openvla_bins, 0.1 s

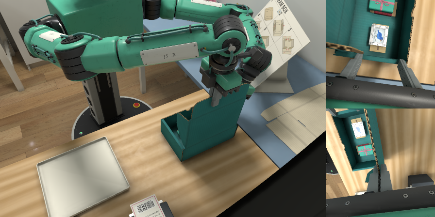R 143 -22 722, -1 67 74, 47 66 -59, 2. L 227 -12 956, -42 76 50, -46 -65 60, 72. Base. Camera 1585, 1 -67 -74

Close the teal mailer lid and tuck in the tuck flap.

128 128 128 125 129 127 0 128 128 128 128 128 128 168 128 128 128
